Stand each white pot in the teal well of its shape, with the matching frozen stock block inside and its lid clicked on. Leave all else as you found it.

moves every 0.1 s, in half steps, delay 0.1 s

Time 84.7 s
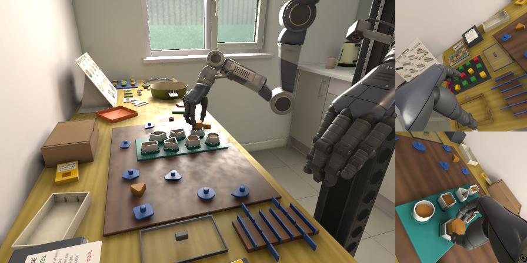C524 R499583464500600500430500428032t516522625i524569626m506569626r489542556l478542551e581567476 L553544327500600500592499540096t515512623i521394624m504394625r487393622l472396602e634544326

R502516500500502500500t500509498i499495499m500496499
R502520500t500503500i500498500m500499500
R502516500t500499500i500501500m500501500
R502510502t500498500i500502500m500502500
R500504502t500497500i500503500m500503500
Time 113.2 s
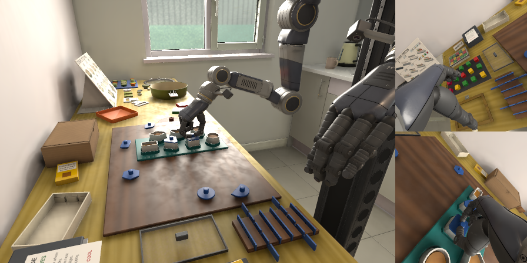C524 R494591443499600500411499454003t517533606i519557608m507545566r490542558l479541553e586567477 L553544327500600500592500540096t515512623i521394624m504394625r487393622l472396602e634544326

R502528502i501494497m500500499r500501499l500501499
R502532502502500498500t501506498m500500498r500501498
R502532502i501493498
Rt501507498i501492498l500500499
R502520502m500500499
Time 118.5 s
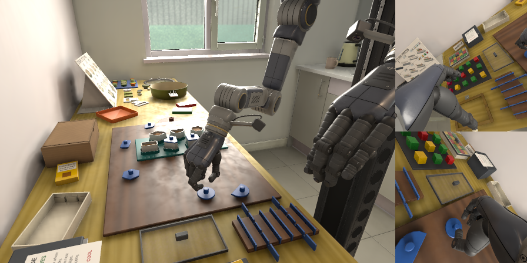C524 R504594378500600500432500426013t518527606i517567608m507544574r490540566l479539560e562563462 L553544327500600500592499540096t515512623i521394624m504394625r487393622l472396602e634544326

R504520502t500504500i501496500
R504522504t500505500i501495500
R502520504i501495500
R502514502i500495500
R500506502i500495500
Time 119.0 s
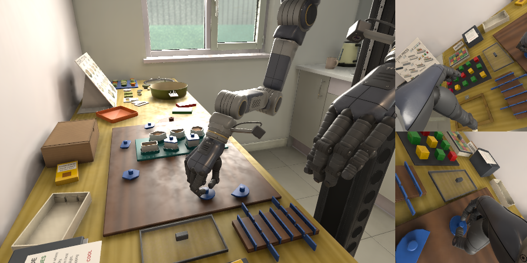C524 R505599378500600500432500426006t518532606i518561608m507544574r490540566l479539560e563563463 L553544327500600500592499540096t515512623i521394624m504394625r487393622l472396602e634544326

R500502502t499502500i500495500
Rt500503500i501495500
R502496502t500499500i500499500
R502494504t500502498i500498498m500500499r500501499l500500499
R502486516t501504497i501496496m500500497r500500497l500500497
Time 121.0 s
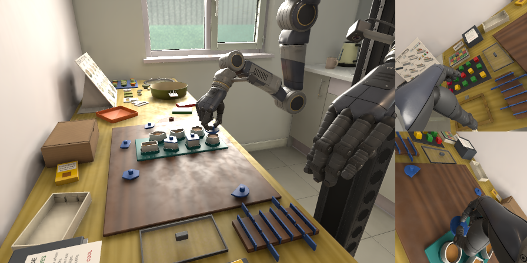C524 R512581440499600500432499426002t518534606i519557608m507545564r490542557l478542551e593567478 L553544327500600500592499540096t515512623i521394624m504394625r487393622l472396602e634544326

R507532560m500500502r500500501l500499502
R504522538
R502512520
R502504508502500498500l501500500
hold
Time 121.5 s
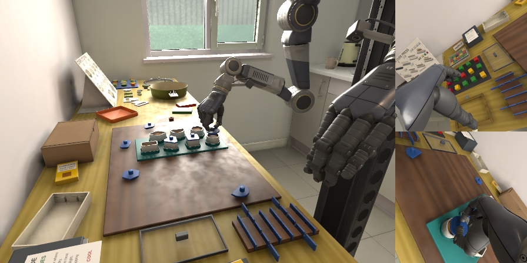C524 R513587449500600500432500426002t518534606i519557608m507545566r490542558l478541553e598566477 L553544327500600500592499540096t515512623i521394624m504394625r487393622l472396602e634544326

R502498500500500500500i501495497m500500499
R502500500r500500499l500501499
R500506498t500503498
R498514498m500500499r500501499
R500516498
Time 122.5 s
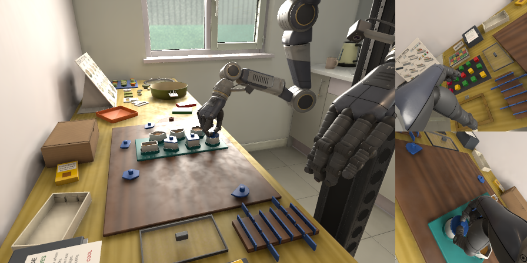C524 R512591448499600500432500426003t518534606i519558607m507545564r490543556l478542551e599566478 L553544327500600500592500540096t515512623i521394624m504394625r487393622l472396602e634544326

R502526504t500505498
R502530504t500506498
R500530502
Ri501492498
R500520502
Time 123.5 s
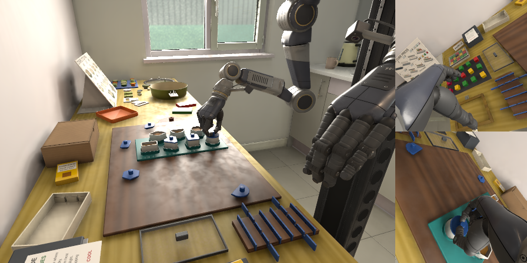C524 R512590448500600500432500426003t518533606i519557608m507545563r490543556l478542551e599566478 L552544327500600500592499540096t515512623i521394624m504394625r487393622l472396602e634544326

Rt499503498i500496497
Ri500496498m500500501l501500501
Rm500500502r500499501
Rr500499502
Rt500502499m500500502l500499501
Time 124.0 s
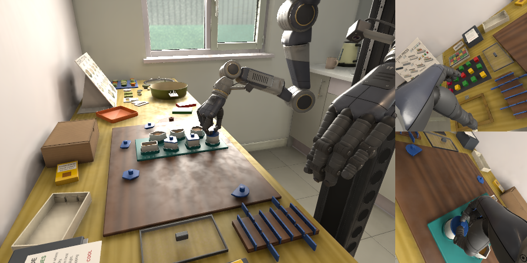C524 R512590448500600500432500426002t518534606i518558608m507545565r490542557l479542552e599566478 L553544327500600500592499540096t515512623i521394624m504394625r487393622l472396602e634544326

Rt500501499i500497498m500500501l500500501
R502504502t500501500i500499500m500500499r500500499l500500499
R502506502t500499500i500501500l500501499
R502504502t500497500i500503500
Rt500496501i500504500
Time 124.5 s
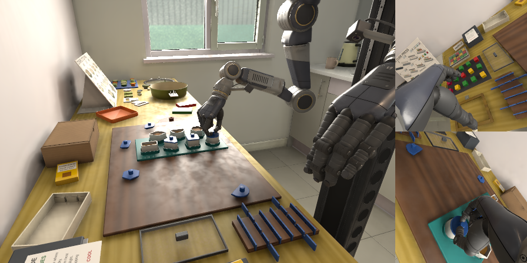C524 R512590448500600500432500426005t518532607i518559609m507544564r490542557l478542552e599566478 L553544327500600500592499540096t515512623i521394624m504394625r487393622l472396602e634544326

R500500502t500495500i499507500m500500501r500500501l500499501
R500496502t500495500i499506499m500499505r500500503l500500503
R500484502t499498499m499500506r500499504l501498505
R502470496m499500506r500499502l500500503
R508458478500498500500t500501500m500500505r500500502l501498503
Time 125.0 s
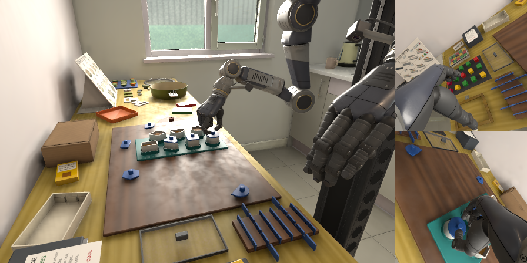C524 R512587448500600500432500426013t517527606i517566608m506544570r490541561l478540556e598566478 L553544327500600500592499540096t515512623i521394624m504394625r487393622l472396602e634544326

R513456454r500500502l501499503
R517472432500496500500m500500502
R521490416m500500501r500500502l500500502
R523496410500496500500r499500502
R523498410498496500500m500500501
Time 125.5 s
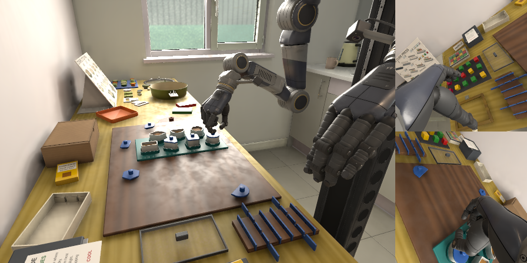C524 R517581429500600501435501424013t517527607i517567608m506544574r490541564l479539559e592567479 L553544327500600500592499540096t515512623i521394624m504394625r487393622l472396602e634544326

R521500412498496500500r500500502
R521500412r500499501
R523500410500496500500r500499501
R523504410
R523516412498496500500
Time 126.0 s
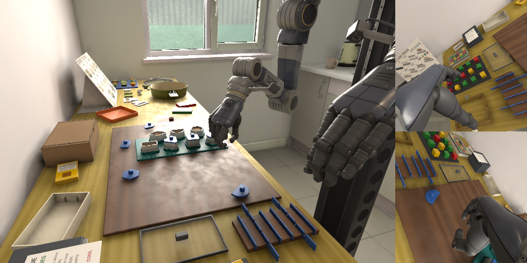C524 R523582403500600501437501422013t517527607i517567608m506544574r490540566l478539559e581567476 L553544327500600500592499540096t515512623i521394624m504394625r487393622l472396602e634544326

R523530412498496502500
R521546414498496502500
R519552420498496500500
R515540442
R510524466498498500500
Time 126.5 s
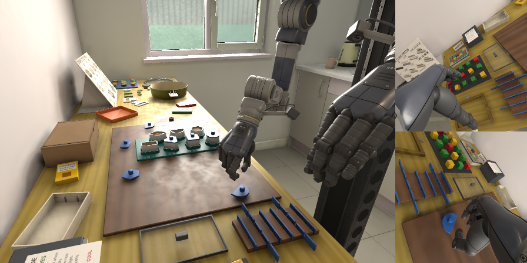C524 R528593381500600501440501420013t517527607i517567608m506544574r490540566l478539559e573566470 L553544327500600500592499540096t515512623i521394624m504394625r487393622l472396602e634544326

R504510486
R502502498
hold
hold
R502510504500498500500
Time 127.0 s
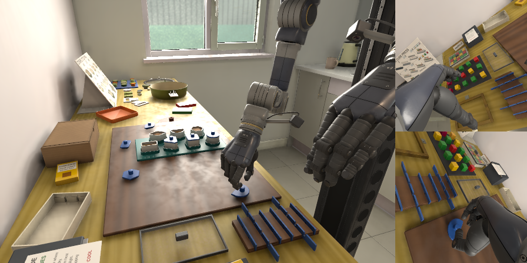C524 R528594379500600500440500420013t517527607i517567608m506544574r490540566l478539559e572566469 L553544327500600500592500540096t515512623i521394624m504394625r487393622l472396602e634544326

R502520504t500504500i500496500
R502524504t500505500i501495500
R500520504i501495500
R502514504i501495500
R502506502t500501500i500495500
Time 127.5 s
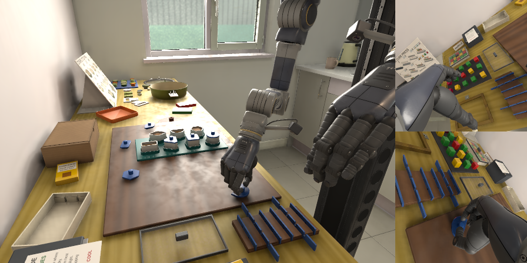C524 R528599379500600500441500419005t518532607i518561608m506544574r490540566l478539559e574566471 L553544327500600500592499540096t515512623i521394624m504394625r487393622l472396602e634544326

Rt500502500i500495500
Rt500503500i500495500
R500498502t500500499i500499499
R500494504t501502497i501497497m500500498r500500499l500500499
R494486514500504500500t501505496i501494496m500500497r500500497l501500497
R484474528500508500500t501506497m500500497
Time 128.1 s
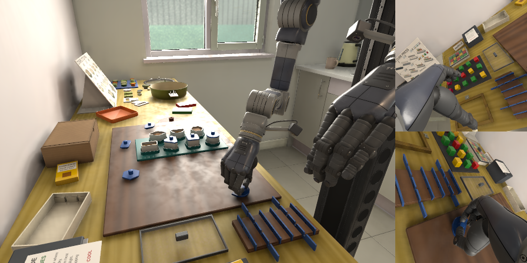C524 R528599380500600500441500419002t518533606i519557607m506544573r490540565l478539559e574566471 L553544327500600501592499540096t515512623i521394624m504394625r487393622l472396602e634544326

R473456548500512500500t500505498m500500497r500500497l501501497
R463438566500516500500t500503499i501496498m500500497r500500497l501500498
R457430577500518500500m500500497l500500498
R455432579500516500500i501495498m500500497r500500497l500500498
R455448577500516500500t500504498m500500497l500500498
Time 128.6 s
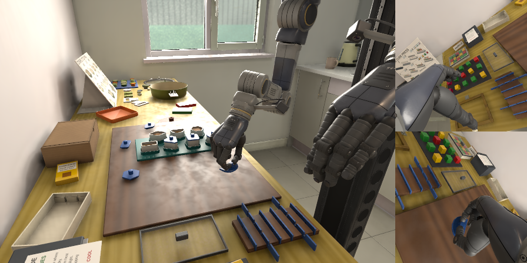C524 R519585395500600500430500428002t518534606i519558608m507544568r490540561l479540555e576567473 L553544327500600500592499540096t515512623i521394624m504394625r487393622l472396602e634544326

R455468577500518500500t500505498i501494497m500500497r500501497l500501498
R455484579500518500500t500505497m500500497l500501498
R455494579502518500500t500503498i501495497
R455500579502518500500t500502499i501497498m500501499r500502499l500501499
R455500577500516500500m500501501r500501500l501500500
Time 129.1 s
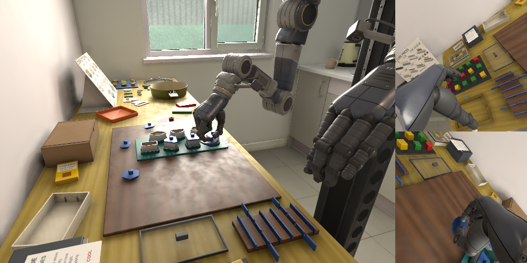C524 R506578416500600500420500441002t518534606i519557608m507544564r490541557l478541552e578567475 L553544327500600501592499540096t515512623i521394624m504394625r487393622l472396602e634544326

R457500577500516500500r500501501l501500501
R457498579502518502500
R455498577502518502500
R455500577500518500500
R455504577500516500500
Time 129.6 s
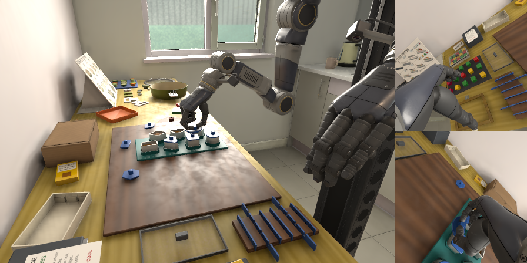C524 R495578434500600500412500453003t518534606i519558608m507545565r490542558l479541553e578567475 L553544327500600500592499540096t515512623i521394624m504394625r487393622l472396602e634544326

R457510577500516500500
R457522577500518500500i500496498m500499501
R459534571500518502500
R471534554500514502500
R482524536500510500500t500503498i501495497m500501499r500500499
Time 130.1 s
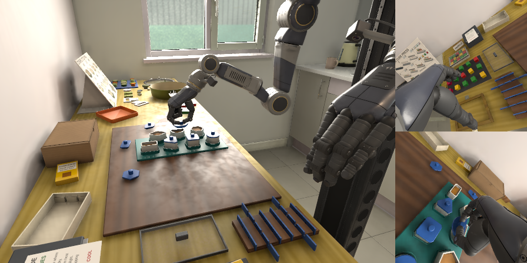C524 R482584456500600500405500469002t518534606i519558608m507544566r490542558l479541553e575567475 L553544327500600500592499540096t515512623i521394624m504394625r487393622l472396602e634544326

R492512516t500503499i501496498m500501498l500500499
R498502506t500502499m500500499
Rl500500501
Rm500500501r500500501l500500501
Rm500500501
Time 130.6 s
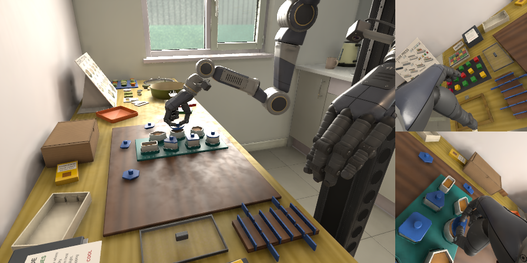C524 R480587459500600500404500472002t518534606i519558608m507544565r490542558l478541553e574567475 L553544327500600500592499540096t515512623i521394624m504394625r487393622l472396602e634544326

hold
R502498500
R502500498
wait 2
R502498502
hold
R502502502500502500500
R500510502500506500500
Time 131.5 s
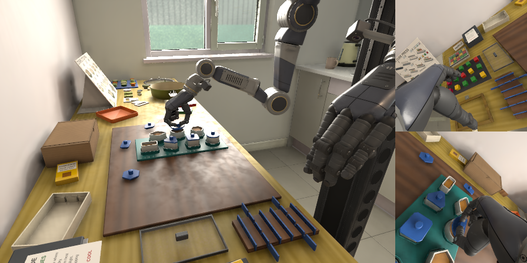C524 R480587459500600500404500472002t518534606i519558608m507544566r490542558l478541553e575567475 L553544327500600500592499540096t515512623i521394624m504394625r487393622l472396602e634544326

R498516500500506500500
R500516502
R500516502
R500516502
R502518502
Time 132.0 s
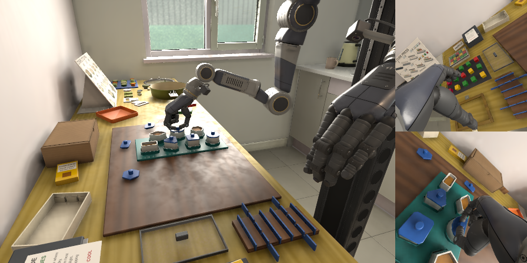C524 R480591459500600500403500475002t518533606i519557608m507544566r490542558l478541553e576567475 L553544327500600500592500540096t515512623i521394624m504394625r487393622l472396602e634544326

R502522502t500503499
R502524502i501494498m500500499r499500499l500500499
R502530502t500504499m500500498r499501498
R502532502t500506498i501493498l500501498
Rm500501498
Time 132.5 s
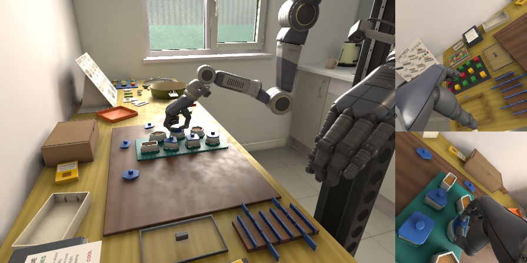C524 R480591459498600500403498475003t518533605i519558607m507544564r490543557l478541552e577567475 L553544327500600500592500540096t515512623i521394624m504394625r487393622l472396602e634544326

R502526502t500506498
R502516502r500500499
R502506502
R502496502
R502490502
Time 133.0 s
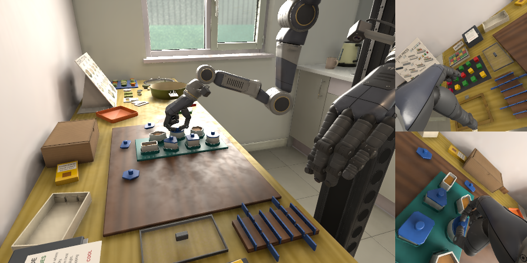C524 R480591459500600500403500475003t518533606i519557608m507545563r490543556l478542551e576567475 L553544327500600500592499540096t515512623i521394624m504394625r487393622l472396602e634544326

R502488502
Rt500504498i500495497
Rt500502499i500497498m500500501r500500501
Rm500499502l501499501
R502498502i501496498r500499502l501499502
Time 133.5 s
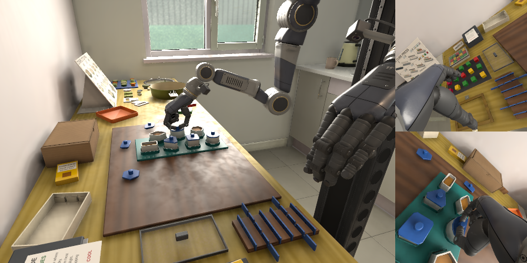C524 R480590459500600500403500475003t518534606i518557608m507545563r490543556l478542551e576567475 L553544327500600500592500540096t515512623i521394624m504394625r487393622l472396602e634544326

Rm500499502
R502500502t500501499i500498499m500500501l500500501
R502504502t500501500i499500500m500501499r500501499l500501499
R502506502t500498500i500502500
Rt500496501i500503500
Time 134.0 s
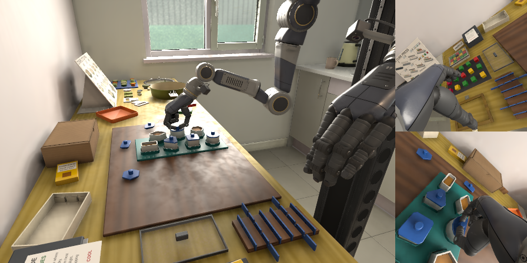C524 R480590459500600500403500475003t518533607i518558609m507545565r490542557l478542552e576567475 L553544327500600500592499540096t515512623i521394624m504394625r487393622l472396602e634544326

R500502500t500496500i500504499
Rt500494500i499507500m500499502r500499502l500499501
R502492502t500497500i499506500m500499505r500498503l501497503
R502480502m500500506r500499503l500499503
R494468508t500501500m500500506r500497504l501498504
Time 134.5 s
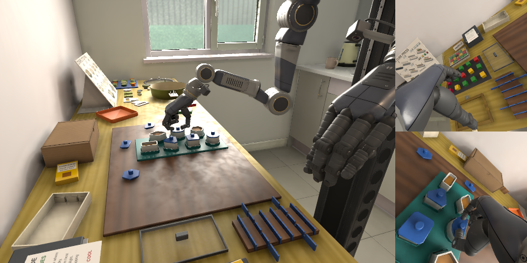C524 R480590459500600500403500475013t518527607i517566608m507544567r490541559l478540554e575567475 L553544327500600500592499540096t515512623i521394624m504394625r487393622l472396602e634544326

R482458520m500499505r500498504e464494506
R466464536l501499503
R451480551m500500502r500500502
R441494559r500500502l500500502
R439498565
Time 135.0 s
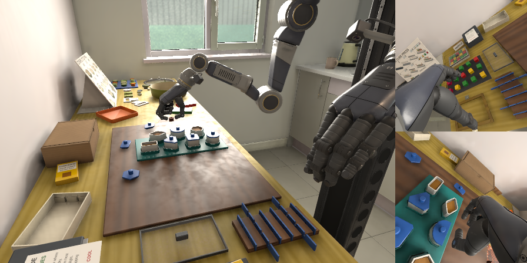C524 R471582468500600500403501475013t518528607i517567608m507544574r490539564l479539558e563564477 L553544327500600500592500540096t515512623i521394624m504394625r487393622l472396602e634544326

R439506565r500501501
R439520563r500501501l500501501
R441534563
R441546561
R451546553
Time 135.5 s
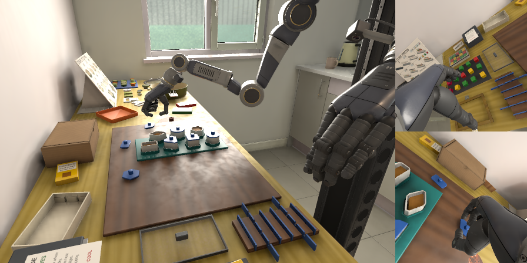C524 R454587485501600500403501475013t518528607i517567608m507544574r490540566l478539560e549558481 L553544327500600500592500540096t515512623i521394624m504394625r487393622l472396602e634544326

R466534536
R482518520
R494506508
hold
hold
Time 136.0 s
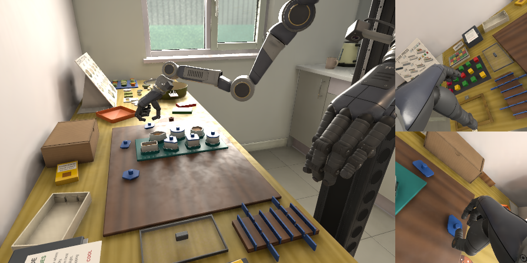C524 R446594492501600500403501475013t518528607i517567608m507544574r490540566l478539560e545556483 L553544328500600500592499540096t515512623i521394624m504394625r487393622l472396602e634544326

hold
hold
R500510500
R500520500t500504500i501495500
R502524500t500505500i501494500
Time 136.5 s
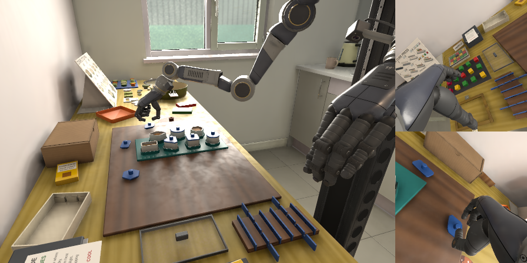C524 R446596492500600500403500475013t518528607i517567608m507544574r490540566l478539560e545556483 L553544327500600500592499540096t515512623i521394624m504394625r487393622l472396602e634544326

R502520502i501494500
R502514502i501494500
R502506500i501494500
Ri500495500
Rt500499499i500499499
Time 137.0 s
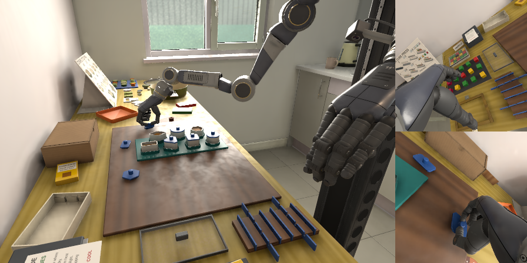C524 R446599492500600500403500475004t518532607i519557608m507544574r490540566l478539560e545556483 L553544327500600500592500540096t515512623i521394624m504394625r487393622l472396602e634544326

R502500502t500503497i500498497m500500498r500500498l501500498
R504496500500502500500t501506496i501496496m500500497r500500497
R506482492500510500500i501495497m500500497r500500497l501500497
R510464478500518502500t500506498i501493497m500500497r500500497
R518442462500526500500t500505498i501492497m500500497r500500497l501500498
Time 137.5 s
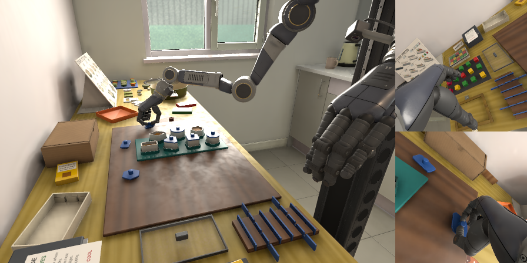C524 R447597490500600500402500480002t518534606i519558607m507544571r490540563l479539557e547557481 L552544328500600500592499540096t515512623i521394624m504394625r487393622l472396602e634544326

R525426448500532500500m500500497r500500497l500500498
R527426442500536500500m500500497r500500497l500500498
R527440440500536500500
R525466442500536498500m500500497r500501497l500501498
R525486442500536498500
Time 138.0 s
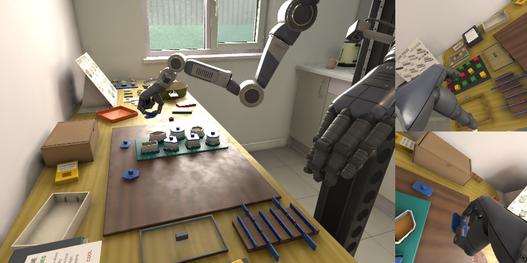C524 R453580476499600500401499511002t518534606i518557608m507544566r490540559l479540554e551560474 L553544327500600500592499540096t515512623i521394624m504394625r487393622l472396602e634544326

R525496442500536500500m500500497l500501498
R527502442500536500500
R527514444500536500500m500501498r499501499l500501499
R525526446500534500500
R519532458498528500500
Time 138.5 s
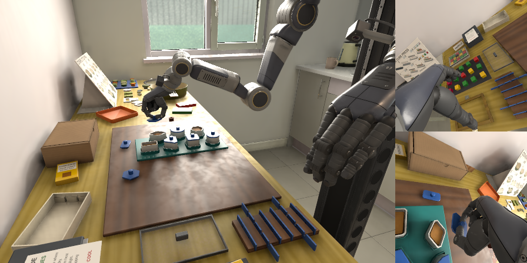C524 R460582460500600501410499544003t518534606i518557608m507545563r490541557l478541552e555561467 L553544327500600500592499540096t515512623i521394624m504394625r487393622l472396602e634544326

R512528472498522500500r500502499
R506516488500512498500
R502504498
R502498500500500500500
hold
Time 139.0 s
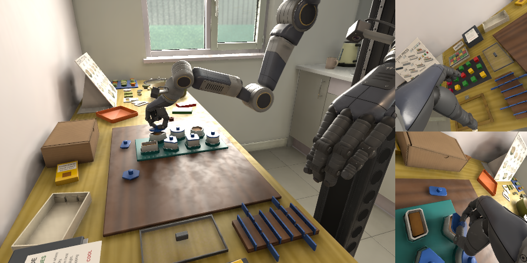C524 R462587454500600501417500555003t518534606i518557608m507545562r490543556l478542551e555561466 L553544327500600500592499540096t515512623i521394624m504394625r487393622l472396602e634544326

R502500502
R500508502
R498514502498498500500
R498516502
R500516502
